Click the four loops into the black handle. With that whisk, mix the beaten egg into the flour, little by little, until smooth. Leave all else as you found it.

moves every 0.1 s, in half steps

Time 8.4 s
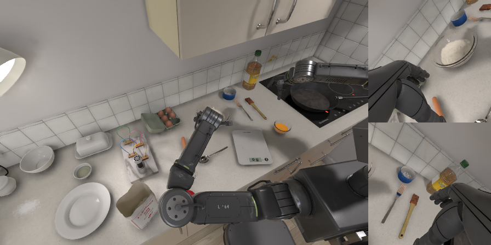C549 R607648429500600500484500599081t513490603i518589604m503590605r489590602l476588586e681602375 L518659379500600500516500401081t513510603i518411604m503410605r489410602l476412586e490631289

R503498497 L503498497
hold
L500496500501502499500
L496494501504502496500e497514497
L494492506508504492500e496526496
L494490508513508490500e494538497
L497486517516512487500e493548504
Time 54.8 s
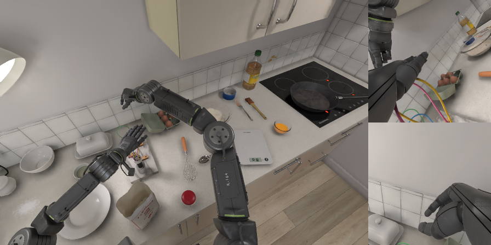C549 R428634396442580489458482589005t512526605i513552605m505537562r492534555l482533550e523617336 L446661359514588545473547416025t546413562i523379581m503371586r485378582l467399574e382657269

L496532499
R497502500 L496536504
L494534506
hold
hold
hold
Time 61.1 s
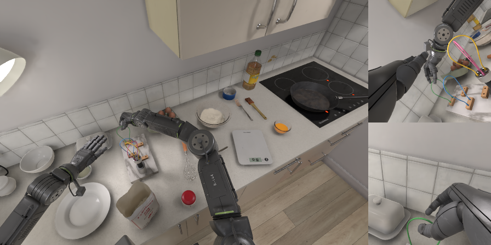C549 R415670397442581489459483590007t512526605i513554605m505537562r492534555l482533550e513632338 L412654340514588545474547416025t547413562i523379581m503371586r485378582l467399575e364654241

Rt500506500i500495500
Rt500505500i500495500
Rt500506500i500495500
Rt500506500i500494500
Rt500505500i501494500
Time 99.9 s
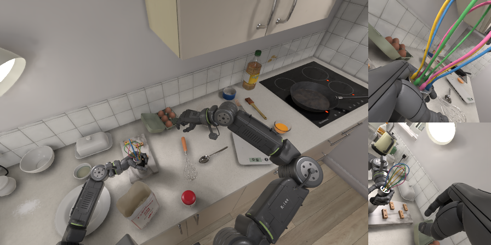C549 R493642367461591512413459527006t512526604i513552606m505537562r492534556l482533550e586636315 L453680352597517483483500402022t513498604i517465595m504463592r491464590l481460591e394688264

Li499509493m500508492r501508493l504509495
Li500507493m500507492r501507492l504509495
Li499504495m500506492r501507492l504509495
Rt500499500i500501500m500500501 Li499502496m500506491r501506492l504508494
Rt500493502i500510502m499500508r500499503l501499501
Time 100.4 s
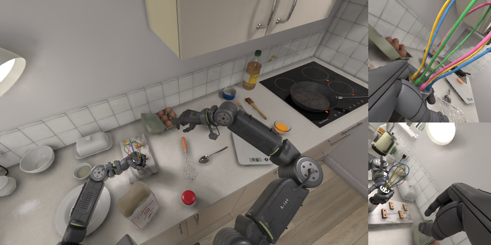C549 R493642367461591512413459527006t512526604i513552606m505537562r492534556l482533550e586636315 L453680352597517483483501402012t513498604i516474586m504473580r492474579l483467588e394688263

Rt500480502i500522502m498509527r499499518l501497511
Rt500470500i503530499m498533539r498519541l500506531 Li500501496m500503492r501505491l503504496
Rt501471497i503525496m499544532r498544542l496533539 Ll503505496
Ri504515497m500540515r499553525l493551525 Lt500497500i500501496m501501494r500504491
Rm500524502r499537505l495542506 Li500501496m501500495r500503491l503503497
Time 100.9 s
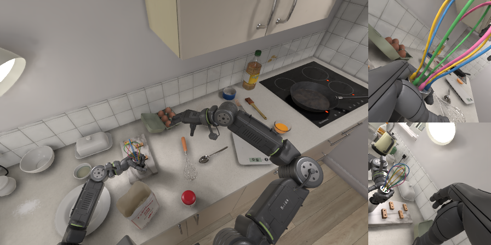C549 R493642366461591512413459527081t513491604i517588604m503583606r490579604l477571592e586636315 L453680352597516483483501401011t514500604i515475580m505477570r493479570l483468586e394688263

Rm500511499r500516498l499521495 Lt499497501m501500495r500503491
Rr500507498l500510495 Li500500496m501500494r500503491
Rl500507497 L499494499
Rr500502500 L499482499
L499466499
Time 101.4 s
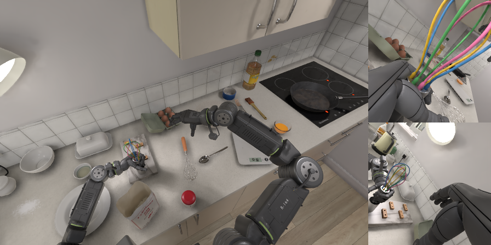C549 R493642366461591512413459527081t513489603i517589604m503589605r490590602l477587586e586636315 L453680352597516484483501401011t513500605i515475576m505476569r493479568l484468585e394688263

L499448499i500500496
L499438496
L499434496
L493428493500498506500i501500496r500501495
L484420490501496507500
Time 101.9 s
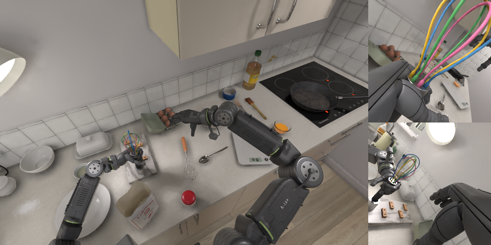C549 R493642367461591512413459527081t513489603i517589604m503589605r490590602l477588586e586636315 L453669352597517483483501401010t513498605i516475572m505477567r493480566l484469584e391683265

L460418477508490517500e449448489
L426430458518482533500e424444458
L394446442528474545500e404444424
L373458429533470552500
L366464425534468557500
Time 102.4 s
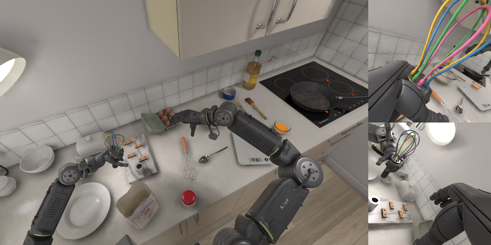C549 R493642366461591512413459527081t513489603i517589604m503589605r490590602l477588586e586636315 L435656343591542503497513401009t513498605i516475571m505477566r493480565l485470583e376673255

L366466425535468558500
L368468425535468561500
L368468425535468561500
L368470425534466559500
L368470425535466558500
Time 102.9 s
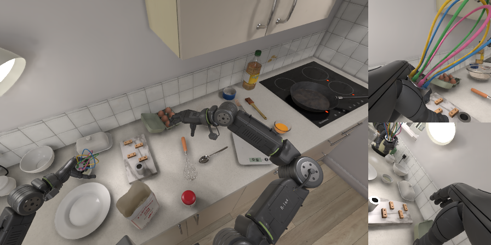C549 R493642366461591512413459527081t513489603i517589604m503589605r490590602l477588586e586636315 L407650330562570535509538408009t513498605i516475571m505477566r493480565l485470583e363664231

L368472425535466558500e477456370
L368472425534466559500e487452368
L370474427534466559500e497450367
L371474428534466559500e507446368
L377476431533468558500
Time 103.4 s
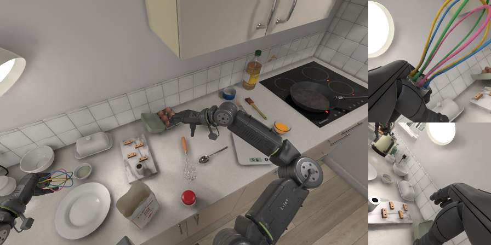C549 R493642366461591512413459527081t513489603i517589604m503589605r490590602l477588586e586636315 L379645316520574564509564423009t513498605i516475571m505477566r493480565l485470583e360654204

L384478435531470554500
L404482443527476547500
L431486459520482534500
L456492473511488523500
hold
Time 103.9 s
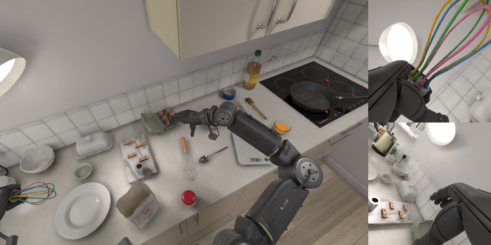C549 R493642366461591512413459527081t513489603i517589604m503589605r490590602l477588586e586636315 L362642308492565575501576435009t513498605i516475571m505477566r493480565l485470583e364645187

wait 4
L503498497
hold
hold
L504498499
hold
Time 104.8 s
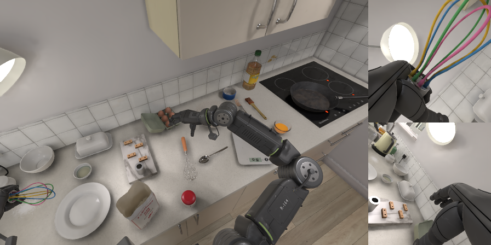C549 R493642366461591512413459527081t513489603i517589604m503589605r490590602l477588586e586636315 L361642308490564576500576435009t513498605i516475571m505477566r493480565l485470583e365644186

hold
hold
hold
B500494498
B500482494
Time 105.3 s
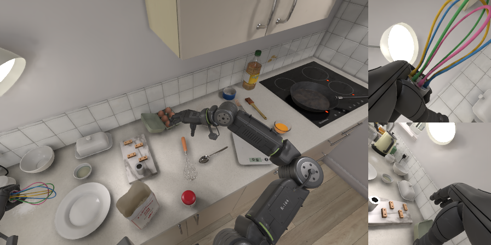C549 R493641366462591513413460527081t513489603i517589604m503589605r490590602l477588586e587636315 L362643308490564576500576435009t513498605i516475571m505477566r493480565l485470583e365644186

B499468489
B499456485
B498447482
B498440480
B498437478
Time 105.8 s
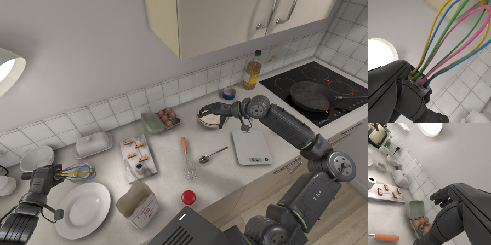C549 R527642378462591515415459533081t513489603i517589604m503589605r490590602l477588586e613636319 L392642328495564576496576435009t513498605i516475571m505477566r493480565l485470583e384644203

B498437478
B498440479
B498446482
B499456485
B499467489
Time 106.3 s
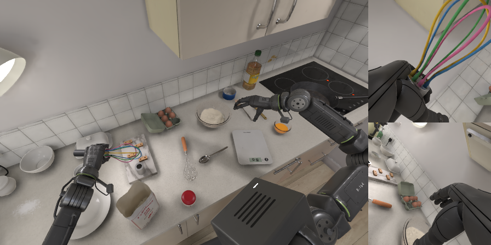C549 R563642387463591517417459538081t513489603i517589604m503589605r490590602l477588586e646636323 L425642346499565576491576436009t513498605i516475571m505477566r493480565l485470583e410644223

B500481493
B500491497
B501490497
B502479493
B504465488
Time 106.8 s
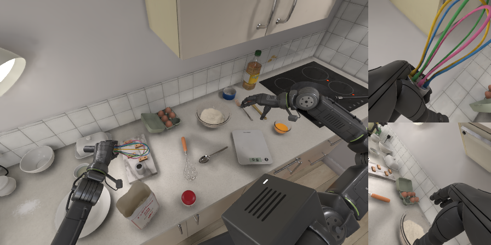C549 R571641389464592518417460540081t513489603i518589604m503589605r490590602l477588586e656636324 L432643351502564577491576436009t513498605i516475571m505477566r493480565l485470583e418644229

B505453484
B506444482
B507438480
B507436479
B506438480
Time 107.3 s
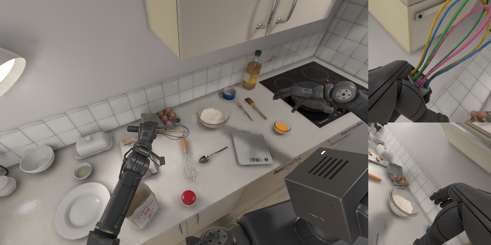C549 R611642400465591520421459546081t513489603i517589604m503589605r490590602l477588586e687636329 L470642372507565576486576437009t513498605i516475571m505477566r493480565l485470583e443644250

B506442481
B505448483
B505458485
B503470490
B502483494
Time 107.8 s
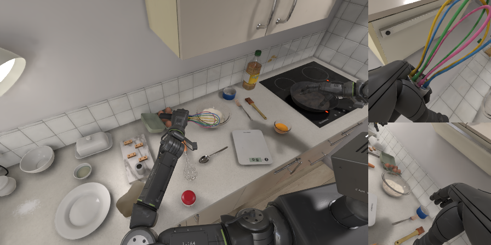C549 R639642406465591522423459550081t513489603i517589604m503589605r490590602l477588586e714636331 L497642385510565576482576437009t513498605i516475571m505477566r493480565l485470583e466644267

L490502493501500499500
hold
L496500496
hold
hold
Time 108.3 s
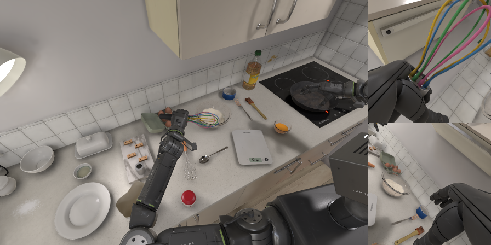C549 R639641406466591522423459550081t513489603i518589604m503589605r490590602l477588586e716636331 L497642385511564576483577438009t513498605i516475571m505477566r493480565l485470583e467644267

hold
hold
hold
R499510496500502500500t500502501i500495501m500498500r500498500l500499501
R500524497500504500500t500508501i500490501m500492500r500492500l500495503
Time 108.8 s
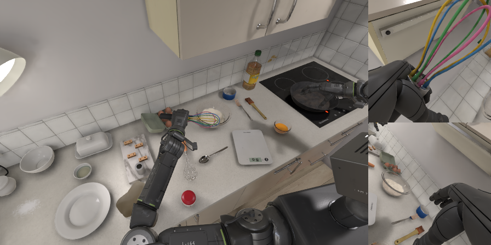C549 R639642406466591522424459550081t513490603i517585605m503588605r490589602l477587586e716636331 L497642386511564576483577438009t513498605i516475571m505477566r493480565l485470583e467644267

R500552497500508500500t500512501i500486501m500488500r500488500l500492504
R499576496500512500500t500512501i500488500m500488500r500489500l500491504
R497604494500516500500i500489500m500488500r500489500l500491503
R496624493500520500500t500504499i500489500m500488500r500488500l500491502
R496636493500522500500t500503498i500495500m500489500r500488500l500492501
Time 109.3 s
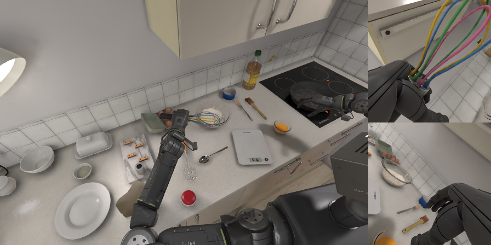C549 R639661406469591526429460558050t513504605i517566606m503568605r490569602l477572592e718641327 L497642386511564576483576438009t513498605i516475571m505477566r493480565l485470583e467644267

R496638493500522500500t500508499i500495500m500495500r500495500l500494500
R496628493500520500500t500510500m500496500r500496500l500495500
R496612493500518500500t500501500i500497500m500498500l500496500
R497584494500514500500t499500500m500498500
R497558494t500504500
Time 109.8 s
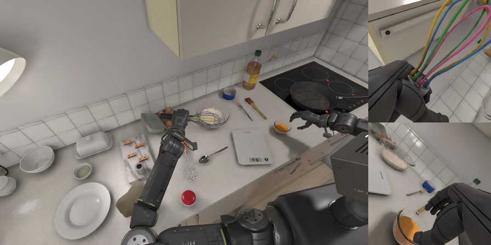C549 R638684405472592529437460567039t513511605i517562606m503563605r490563602l477565592e719645326 L497642386511564576483576438009t513498605i516475571m505477566r493480565l485470583e467644267

R499532496t500503500
R500514497501502499500t500503500
hold
Rt500502500i500501500
hold
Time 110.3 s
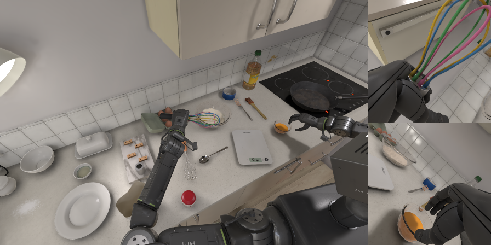C549 R638687405473592530438460567035t513515605i517563606m503562605r490563602l477565592e718646326 L497642386511564576483576438009t513498605i516475571m505477566r493480565l485470583e467644267

hold
R500508500
R499522501
R499540501
R497552503
R494554503
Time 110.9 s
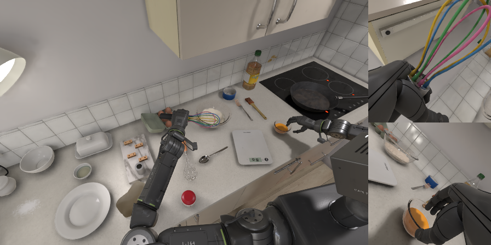C549 R638694406473592530438460567034t513516605i517563606m503562605r490563602l477565592e718646328 L497642386511564576483576438009t513498605i516475571m505477566r493480565l485470583e467644267

R493548504
R493538504
R496530504
R496518501e494500514
Re497496508
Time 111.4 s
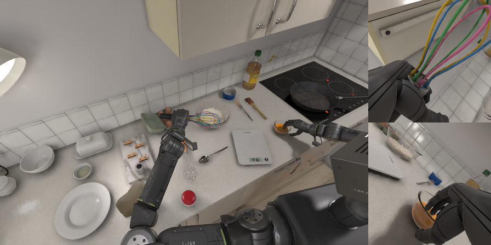C549 R636701407473592530438460567034t513516605i517563606m503562605r490563602l477565592e716648331 L497642386511564576483576438009t513498605i516475571m505477566r493480565l485470583e467644267

hold
hold
hold
hold
Rt500505500i500494500m500495500r500495500l500495500
hold
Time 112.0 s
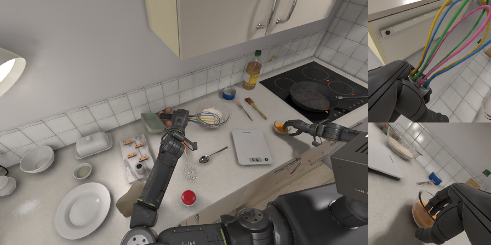C549 R636701407473592530438460567032t513517605i517561606m503561605r490562602l476564592e716647331 L497642386511564576483576438009t513498605i516475571m505477566r493480565l485470583e467644267

Rt500505500i500494500m500495500r500494500l500495500
Rt500505500i500494500m500495500r500494500l500495500
Rt500505500i500494500m500495500r500494500l500495500
Rt500505500i500494500m500495500r500494500l501495500
Rt499505500i500494500m500495500r500494500l501495500
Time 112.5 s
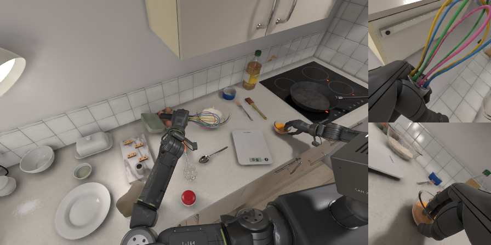C549 R636701407473592530438460567013t513525605i517551606m503552605r490551603l477555592e716647331 L497642386511564576483576438009t513498605i516475571m505477566r493480565l485470583e467644267

Rt499505500i500493500m500495500r500494500l500495500
Rt500505500i500493500m500494500r500494500l500495500
Rt500506500i500494500m500494500r500494500l500495500
Rt500501500i500497499m500494500l500495500
Rt501507498i500494498m500499499r500494499l500499500
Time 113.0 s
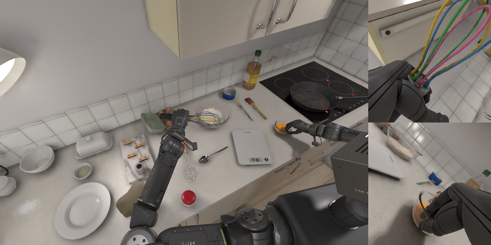C549 R636701407473592530438460567003t513528605i518545606m503543606r490543603l477548592e716647331 L497642386511564576483577438009t513498605i516475571m505477566r493480565l485470583e467644267

Rt501516494i499490497m500499498l500499500
Rt502523490i499486494m500498497l500499500
Rt502523490i499485494m500497498r501497498
Rt501523490i498484493m500497499r501496498l501498499
Rl500497499
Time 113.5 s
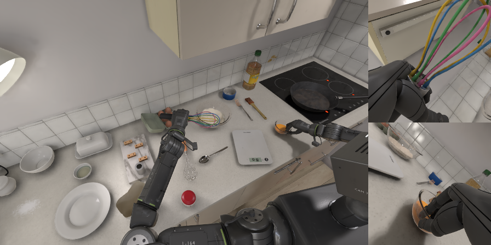C549 R636701407473592530438460567000t514531605i518544606m503541603r490541602l478547592e716647331 L497642386511564576483576438009t513498605i516475571m505477566r493480565l485470583e467644267

Ri496485494r501497498l499498499
hold
hold
hold
Rt499524490r500498499l499499500
